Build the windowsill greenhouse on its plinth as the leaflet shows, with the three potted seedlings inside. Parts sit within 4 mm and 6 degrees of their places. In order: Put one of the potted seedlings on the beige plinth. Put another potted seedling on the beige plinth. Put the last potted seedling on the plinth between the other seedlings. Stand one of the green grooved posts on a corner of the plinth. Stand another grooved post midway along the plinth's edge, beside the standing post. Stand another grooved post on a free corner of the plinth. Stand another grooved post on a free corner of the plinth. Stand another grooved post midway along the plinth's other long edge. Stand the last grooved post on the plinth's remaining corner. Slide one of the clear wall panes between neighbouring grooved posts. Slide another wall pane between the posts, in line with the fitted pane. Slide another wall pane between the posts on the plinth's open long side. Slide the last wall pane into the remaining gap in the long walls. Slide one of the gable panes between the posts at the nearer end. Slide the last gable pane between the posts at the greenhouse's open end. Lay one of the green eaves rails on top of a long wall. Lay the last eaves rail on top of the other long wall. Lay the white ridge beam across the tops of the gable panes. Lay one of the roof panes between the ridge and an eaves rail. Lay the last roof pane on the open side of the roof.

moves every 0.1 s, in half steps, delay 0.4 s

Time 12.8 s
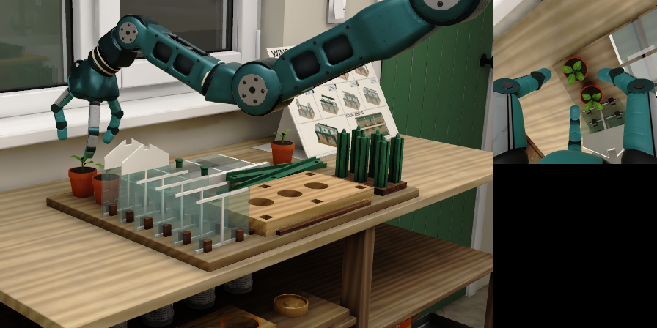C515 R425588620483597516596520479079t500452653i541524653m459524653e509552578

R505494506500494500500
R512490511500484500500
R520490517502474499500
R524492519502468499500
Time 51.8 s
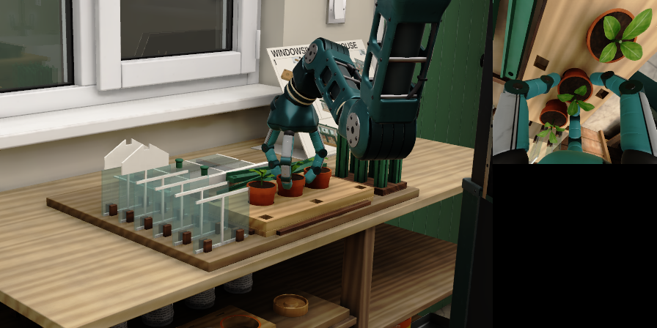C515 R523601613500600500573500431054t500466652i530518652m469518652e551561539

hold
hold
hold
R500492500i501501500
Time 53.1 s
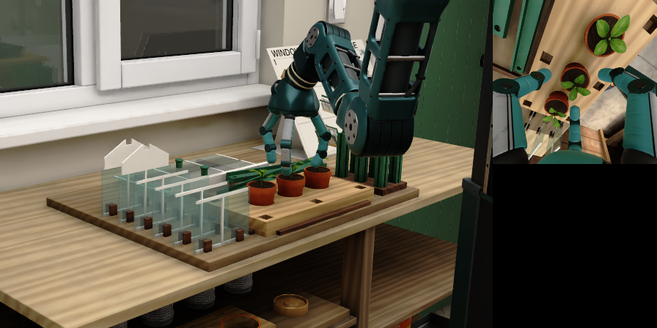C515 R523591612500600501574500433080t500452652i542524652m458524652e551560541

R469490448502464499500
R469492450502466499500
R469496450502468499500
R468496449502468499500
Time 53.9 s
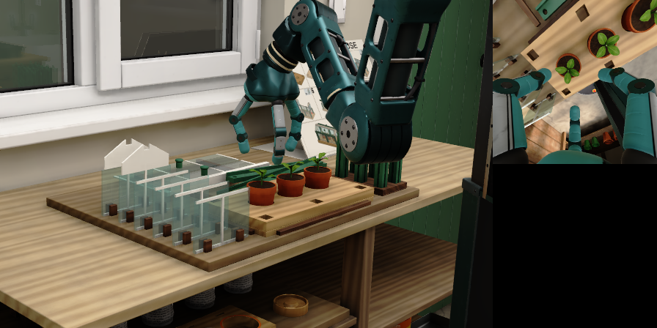C515 R512583594502600505596499472080t500452652i542524652m458524652e549562535

hold
hold
hold
R500498500500498500500 B497500500
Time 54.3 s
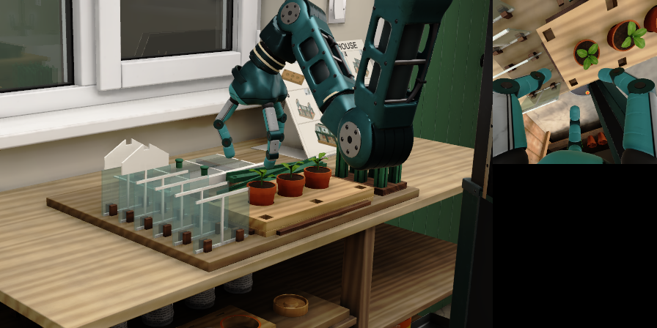C515 R506583585502600507599499488080t500452652i542524652m458524652e548563531

B487500501
R502500499500500500500 B473500502
B460500503
B450500504
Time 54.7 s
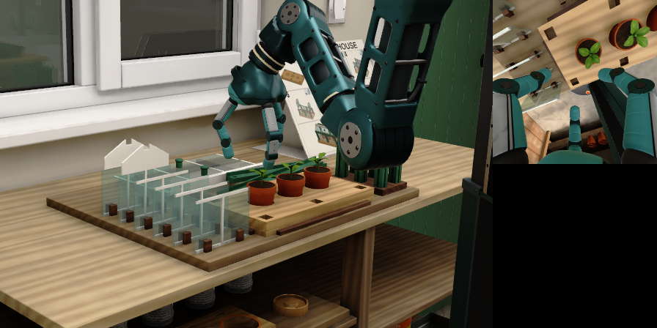C515 R506583585502600506599499488080t500452652i542524652m458524652e548563531

B443500505
B439500505
B440500505
B445500505
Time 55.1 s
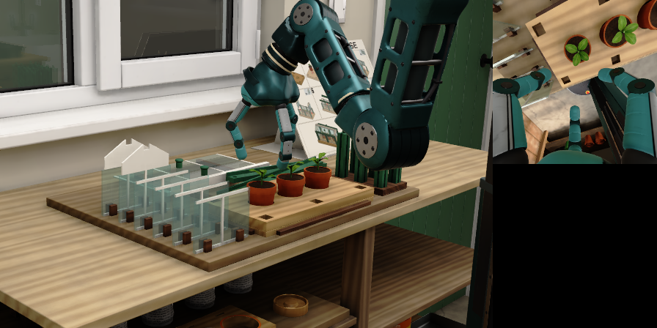C515 R515583586503600507599498489080t500452652i542524652m458524652e558563533

B453500504
B462500503
B475500502
B489500500
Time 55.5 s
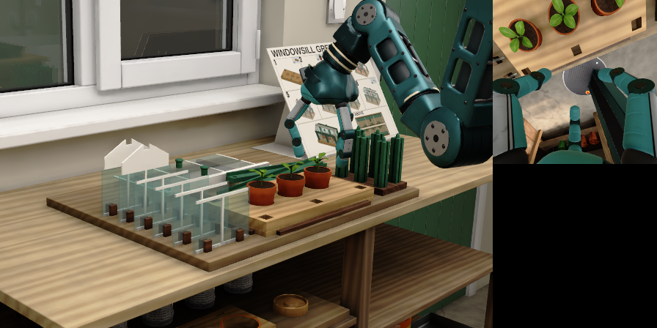C515 R541583591502600506599499490080t500452652i542524652m458524652e583563538

B495500491
B490500474
R497500503 B482501456
B476501443
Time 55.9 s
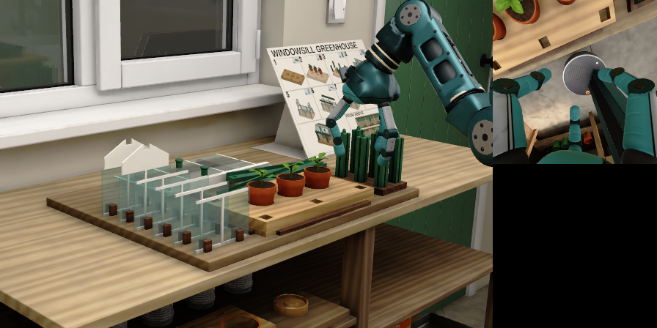C515 R557582594501600506600499491080t500452652i542524652m458524652e600563542

B473501438
B473501440
B476501448
B483500463
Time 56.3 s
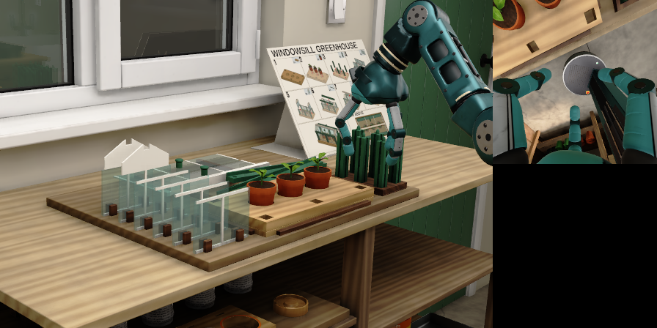C515 R567583601503600507598498482080t500452652i542524652m458524652e608563547

B492500481
R493502498
R494502499
hold
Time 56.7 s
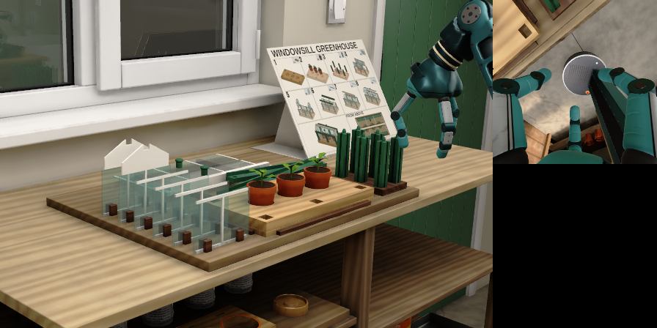C515 R591582612503600506594499467080t500452652i542524652m458524652e619563551

hold
hold
R489494515500492500500t500504500i497498500m503498500
R472488532502484499500t500510500i492495500m508495500
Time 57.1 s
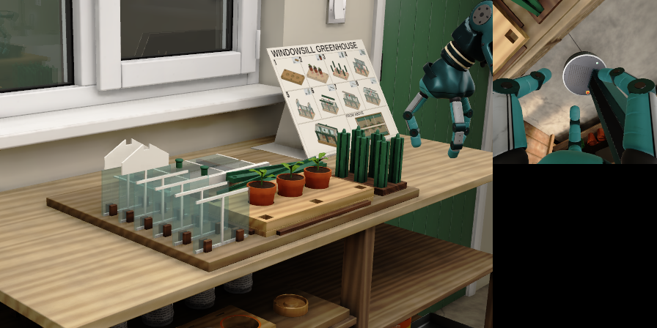C515 R594583613504600506593499464080t500452652i542524652m458524652e622563551

R461486543502474499500t500512500i490494500m510494500
R456486547502468496500t500512500i490494500m510494500
R459486547503466497500t500511500i490494500m510494500
R462486545502464499500t500503499i496498499m504498499
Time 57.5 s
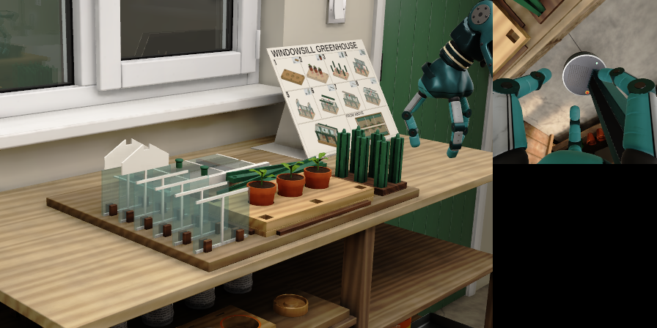C515 R593582615503600506595499468077t500454652i541523652m459523652e620562556

R463488544502464499500t500501500i499499500m501499500
R462490545503464497500t500501500i499500500m501500500
R459498547503466497500t500506499i494497499m506497499
R460508546503468497500t500501500i499499500m501499500
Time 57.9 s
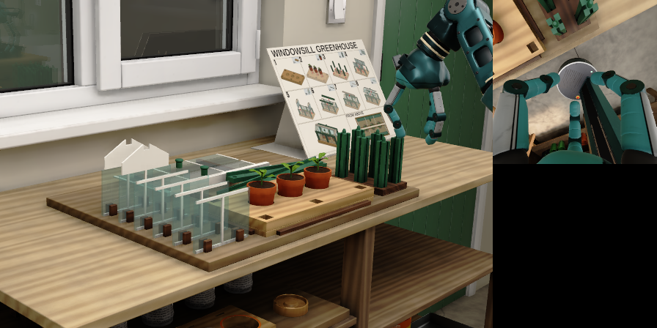C515 R585579624504600508599497487052t500467653i530517653m470517652e616558565

R473522536502474499500t500501500i498499500m502499500
R485528523502482499500t500505499i494496498m506496498
R495518509t500501500i498499500m502499500
R500506500501498502500t500505499i493496498m506496498
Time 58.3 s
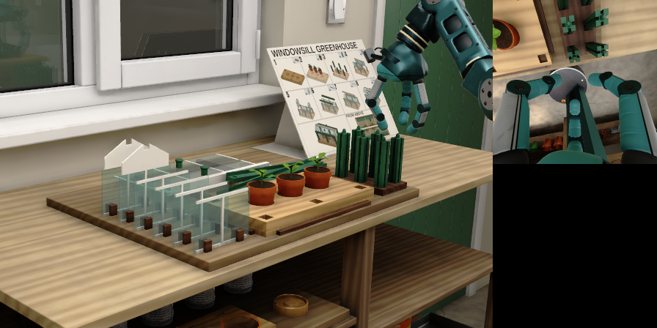C515 R576578634504599510599495514045t500470652i527516652m473516652e611551576

Rt500497501i503502501m497502501
Rm497502501
R500504500
R501520504
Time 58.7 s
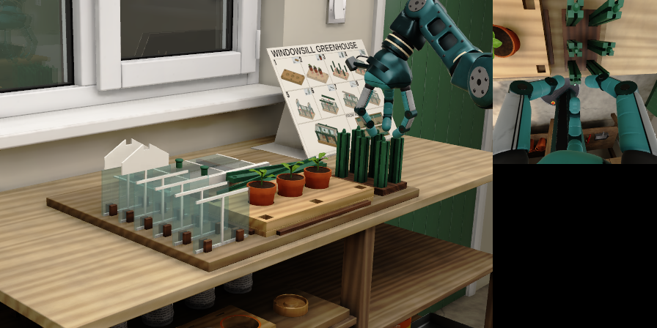C515 R572582640504599511596493528035t500474651i522513651m478513651e608548581

R502538506
R503540503500498500500
R503532503
R500516503
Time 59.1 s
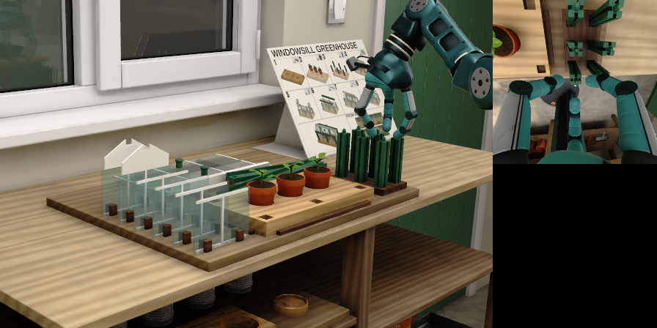C515 R572583640503599512596494528040t500471652i524514652m475514652e609548580

hold
R500500500
hold
Rt500503500i499499500m502499500
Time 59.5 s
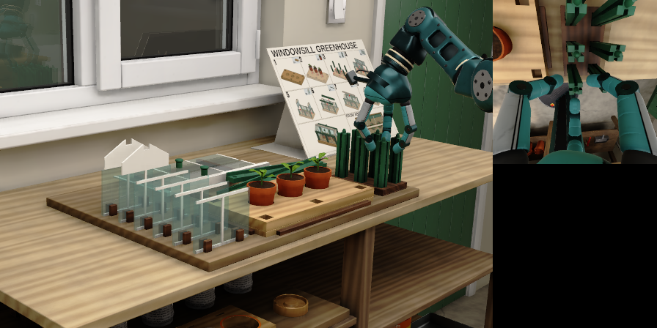C515 R572590641503599512596494529041t500471652i525514652m475514652e610549579

Rt500508500i494496500m506496500
Rt500512500i491495500m510494500
Rt500512500i490494500m510494500
Rt500505500i490494500m509495500
Rt500499500i501500500m504498500
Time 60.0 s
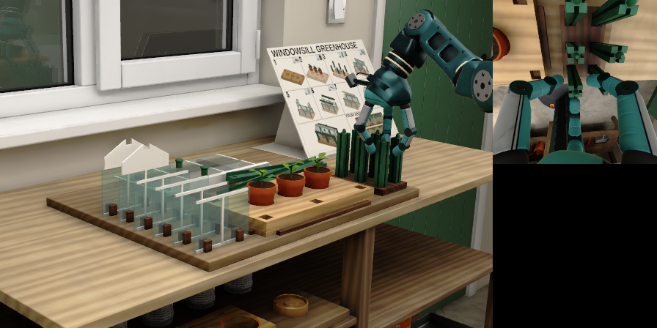C515 R573591641503599512596494529037t500474652i524514652m477513652e610549579

Rt500503499i498499499m501500500
Rt500509497i492496496m505497497
Rt500514494i485491492m511494493
Rt500515493i481489490m515492491
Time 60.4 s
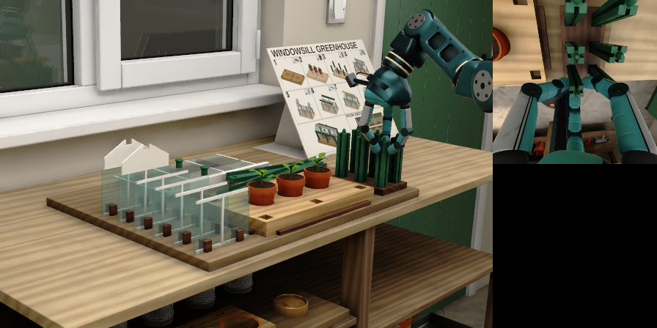C515 R572591641503599512596494529019t500481653i517510654m487508652e610549579

Rt500512494i484490491m511494493
Rt500510495i487492493m507496496
hold
hold
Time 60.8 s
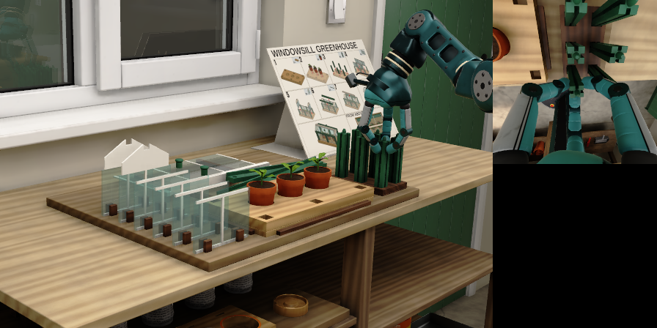C515 R572591641503599512596494529017t500483653i517510653m489507651e610549579

R500482500
R499466498
R494454492
R486450483503500500500
R467450460
R447458437506500501500
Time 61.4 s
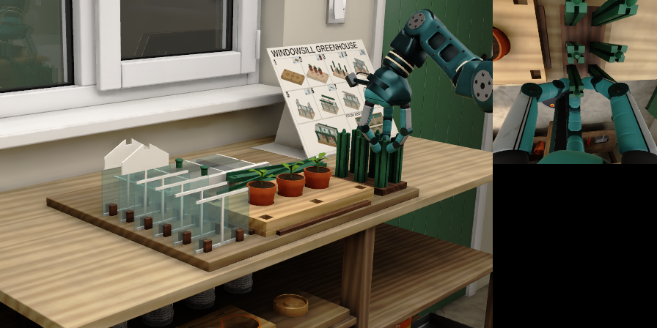C515 R572588641503599512596494529016t500483652i517510653m489507651e609549580

R434468425506500501500
R431478420506500501500i487492493
R431484420508500501500i487492493
R431490420508500501500i487492493
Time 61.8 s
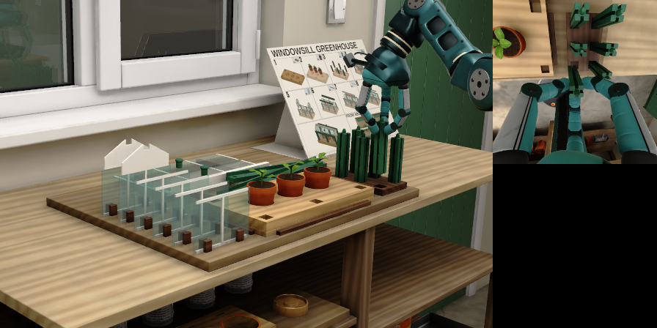C515 R567578635502599514596494529016t500483652i517510653m489507651e606550577

R431494420508500501500i487491493
R431496420508500504500
R432498419508500504500
R432498419508500501500
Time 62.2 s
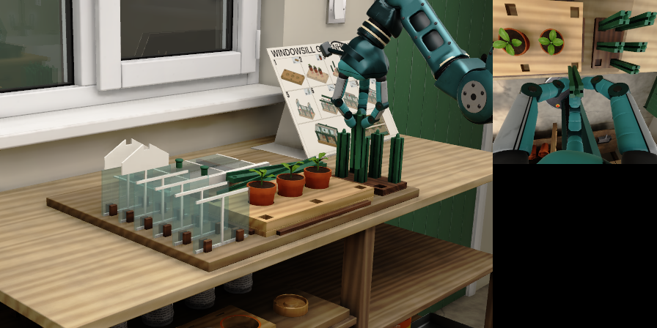C515 R554574620502598519596493528016t500483652i517510653m489507651e601553569

R429502418508500501500
R431506420508500501500
R432510421507500502500
R432514421507500502500
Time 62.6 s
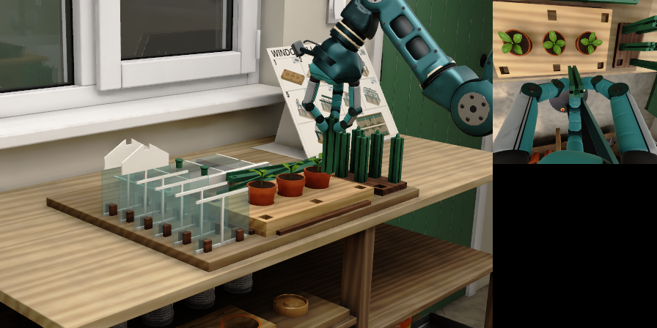C515 R539573603501597526596492528016t500483652i517510653m489507651e596555558

R434524425507500502500
R441534432507500502500
R462540454t500511495i486490492
R481538477501498502500t500513494i484489491m509495495
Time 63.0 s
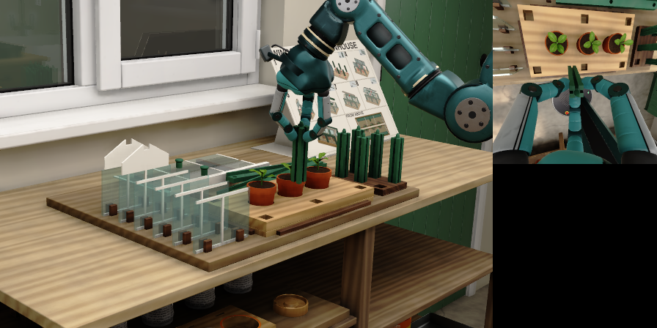C515 R524574585501595532596490527016t500483652i517510653m489507651e590555549

R495524494t500511495i486490492m507496496
R500508500i487491493m506497497
Ri487491493
Ri487491493
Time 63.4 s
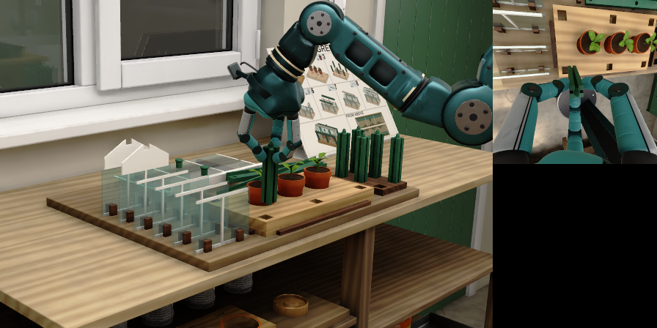C515 R512581571500593536596489526016t500483652i517510653m489507651e586554542

R502500499i487491493
R504504499500500503500i487491493
R506506498497502503500i487491493
R506506498i487490493
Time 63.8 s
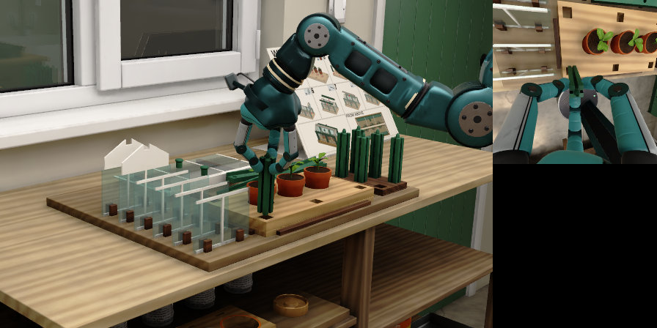C515 R511584570500593536596490527016t500483652i517510653m489507651e587555541

R504506499500500500500i487490493
R500506497i487490493
R498502494i487490492
R499500493i487490492
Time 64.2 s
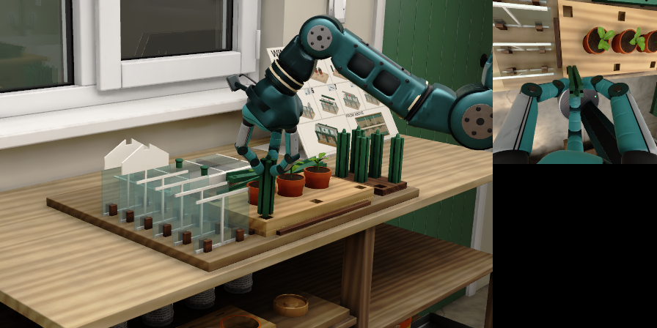C515 R512585570499594535596492526016t500483652i517510653m489507651e589556541

R500500497497500500500i487490492
R501502510487500500500i487490493
R500502521476500499500i487490493
R500504528470500499500i487490493
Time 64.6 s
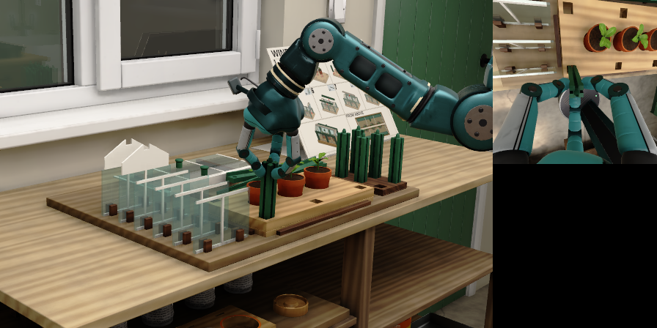C515 R512586569499593535596491526016t500483652i517510653m489507651e589556541

R499506530472500500500i487490493
R500504518482500500500i487490493
Ri487490493
Ri487490493
